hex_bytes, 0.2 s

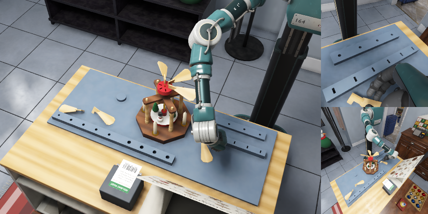R 188 1078 714, -32 90 30, 94 26 22, 12, tips 15 33 124, 23 60 125, 6 61 125, -10 40 66, -21 39 59. Base. Camera 1948, 1 78 63, 100 -1 0

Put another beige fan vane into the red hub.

8908448C67FB80180ADF4800800800800800800800800800800800800800800800800800800
